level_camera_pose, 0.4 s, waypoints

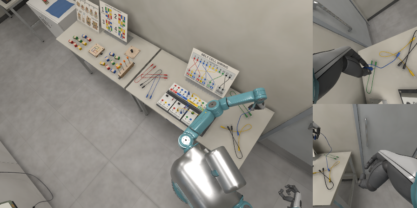R 618 1329 -37, -37 70 61, 85 0 52, 9, tips 17 30 106, 18 64 108, 6 44 74. L 519 1277 485, -34 92 18, -91 -38 19, 0, tips 15 -37 125, 16 -59 127, 6 -45 64. Base. Camera 2387, -12 91 39, 99 13 0
R654832241463570561585500552009t500500500i500500500m500500500 L630819371466592518409462519000t500500500i500500500m500500500 B500500500

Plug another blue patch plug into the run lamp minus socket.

Ri500500499m499500500 L631807364484598487402483488000t501489497i501511497
